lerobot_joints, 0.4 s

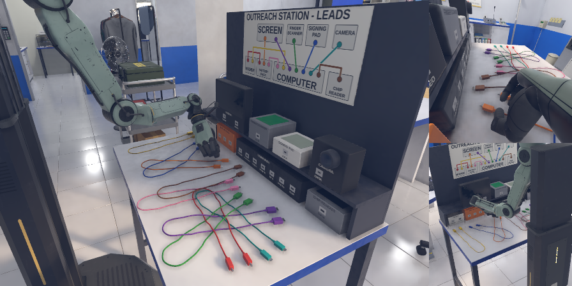R joints -22 16 73 -43 -101 143, 589 16 33, 40 -20 -89, -44 -90 0, 8, tips 23 37 129, 24 75 130, 8 52 89, -14 49 80. Torso joints 736. Camera 172 -937 566, 35 84 -42, 92 -39 -1
{"j1.pos": -21.7, "j2.pos": 16.0, "j3.pos": 73.4, "j4.pos": -43.3, "j5.pos": -101.4, "j6.pos": 142.7, "grip.pos": 7, "thumb_x.pos": 22.5, "thumb_y.pos": 36.9, "thumb_z.pos": 129.0, "index_x.pos": 23.7, "index_y.pos": 75.3, "index_z.pos": 130.4, "middle_x.pos": 8.2, "middle_y.pos": 52.4, "middle_z.pos": 89.4, "ring_x.pos": -13.5, "ring_y.pos": 48.6, "ring_z.pos": 79.8, "t1.pos": 735.9}

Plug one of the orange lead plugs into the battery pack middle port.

{"j1.pos": -20.0, "j2.pos": 18.2, "j3.pos": 66.6, "j4.pos": -43.4, "j5.pos": -96.0, "j6.pos": 143.7, "grip.pos": 7, "thumb_x.pos": 22.7, "thumb_y.pos": 37.4, "thumb_z.pos": 129.5, "index_x.pos": 24.1, "index_y.pos": 75.3, "index_z.pos": 130.4, "middle_x.pos": 8.2, "middle_y.pos": 52.4, "middle_z.pos": 89.3, "ring_x.pos": -13.7, "ring_y.pos": 48.4, "ring_z.pos": 79.3, "t1.pos": 735.9}
